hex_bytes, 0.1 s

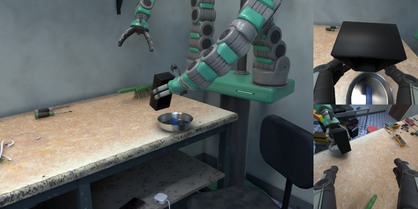R -103 175 1434, -16 69 -71, -97 -24 -1, 126, tips 0 -75 146, 12 74 147, -12 74 147. L 22 343 1203, -52 47 71, 80 -1 60, 69, tips 0 45 145, 12 -41 147, -12 -41 147. Camera 491, -1 31 95, 100 3 0

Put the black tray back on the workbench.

80080080080080080000080080080080080080080080080081674780B7B46F384390C800800800800800800800800800
